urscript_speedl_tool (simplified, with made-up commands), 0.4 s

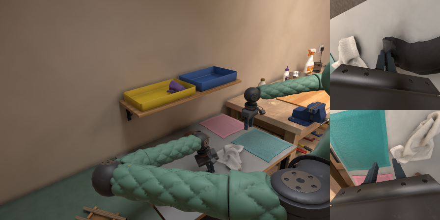R 466 694 1145, 0 100 0, -76 0 -65, 40. L 199 808 904, 32 95 5, -94 32 -14, 5. Camera 856, -3 43 90, 100 6 0

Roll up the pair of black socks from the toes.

right: speedl(in_tool([0.000, 0.001, 0.000, 0.00, 0.00, 0.00]), a=5)
right: rq_move(160)
left: speedl(in_tool([-0.001, 0.041, -0.029, 0.55, -0.02, -0.03]), a=5)
left: rq_move(246)
